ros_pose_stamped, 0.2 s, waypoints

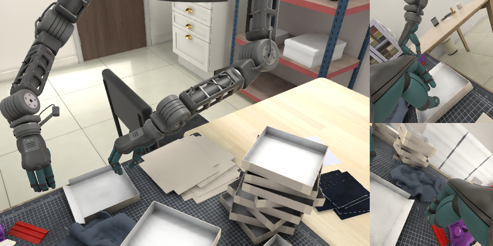R 639 -286 95, 15 10 -98, 82 55 18, 0, tips 14 40 124, 21 49 125, 4 50 124, -12 51 122. L 523 -115 78, 10 -20 -97, -43 87 -23, 21, tips 15 -29 124, 21 -65 126, 4 -65 125, -12 -65 122. Base. Camera 1172 143 714, -81 -10 -58, -13 99 0
right_pose: {position: {x: 0.6388, y: -0.2859, z: 0.0953}, orientation: {x: 0.467, y: 0.879, z: 0.080, w: 0.042}}
right_gripper: {position: 0.0000}
right_thumb: {thumb_x: 0.0141, thumb_y: 0.0403, thumb_z: 0.1238}
right_index: {index_x: 0.0214, index_y: 0.0491, index_z: 0.1252}
right_middle: {middle_x: 0.0039, middle_y: 0.0496, middle_z: 0.1245}
right_ring: {ring_x: -0.0122, ring_y: 0.0506, ring_z: 0.1218}
left_pose: {position: {x: 0.5229, y: -0.1153, z: 0.0778}, orientation: {x: -0.225, y: 0.968, z: -0.111, w: 0.024}}
left_gripper: {position: 0.0208}
left_thumb: {thumb_x: 0.0151, thumb_y: -0.0289, thumb_z: 0.1243}
left_index: {index_x: 0.0210, index_y: -0.0647, index_z: 0.1255}
left_middle: {middle_x: 0.0041, middle_y: -0.0646, middle_z: 0.1250}
left_ring: {ring_x: -0.0125, ring_y: -0.0651, ring_z: 0.1217}
base: {forward: 0.0000, left: 0.0000, turn_left: 0.000}

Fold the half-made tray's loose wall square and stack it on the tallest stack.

right_pose: {position: {x: 0.6476, y: -0.2741, z: 0.0702}, orientation: {x: 0.468, y: 0.881, z: 0.057, w: 0.032}}
right_gripper: {position: 0.0005}
right_thumb: {thumb_x: 0.0147, thumb_y: 0.0438, thumb_z: 0.1224}
right_index: {index_x: 0.0215, index_y: 0.0491, index_z: 0.1246}
right_middle: {middle_x: 0.0039, middle_y: 0.0495, middle_z: 0.1243}
left_pose: {position: {x: 0.5216, y: -0.1135, z: 0.0558}, orientation: {x: -0.225, y: 0.968, z: -0.111, w: 0.023}}
left_gripper: {position: 0.0204}
left_thumb: {thumb_x: 0.0153, thumb_y: -0.0292, thumb_z: 0.1247}
left_index: {index_x: 0.0210, index_y: -0.0651, index_z: 0.1251}
left_middle: {middle_x: 0.0041, middle_y: -0.0648, middle_z: 0.1251}
left_ring: {ring_x: -0.0125, ring_y: -0.0650, ring_z: 0.1217}
base: {forward: -0.0001, left: 0.0000, turn_left: 0.000}
